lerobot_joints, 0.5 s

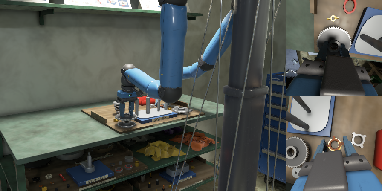R joints 5 32 44 35 -91 -115, 561 -125 37, -17 59 -79, 96 28 0, 57. L joints 0 -6 111 0 -99 0, 418 217 75, 10 0 -99, 0 -100 0, 42. Torso joints 753. Base. Camera -764 935 483, 80 -56 -22, -57 -82 1
{"right_j1.pos": 4.6, "right_j2.pos": 31.5, "right_j3.pos": 44.3, "right_j4.pos": 35.2, "right_j5.pos": -91.0, "right_j6.pos": -115.0, "right_grip.pos": 61, "left_j1.pos": 0.2, "left_j2.pos": -6.1, "left_j3.pos": 110.8, "left_j4.pos": 0.0, "left_j5.pos": -98.8, "left_j6.pos": 0.0, "left_grip.pos": 44, "t1.pos": 753.0, "forward.pos": 0.0, "left.pos": 0.0, "turn_left.pos": 0.0}

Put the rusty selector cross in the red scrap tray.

{"right_j1.pos": 3.8, "right_j2.pos": 30.1, "right_j3.pos": 46.3, "right_j4.pos": 35.3, "right_j5.pos": -91.2, "right_j6.pos": -114.1, "right_grip.pos": 50, "left_j1.pos": 0.1, "left_j2.pos": -6.2, "left_j3.pos": 111.2, "left_j4.pos": 0.0, "left_j5.pos": -99.1, "left_j6.pos": 0.0, "left_grip.pos": 34, "t1.pos": 753.3, "forward.pos": 0.2, "left.pos": 0.0, "turn_left.pos": 0.0}
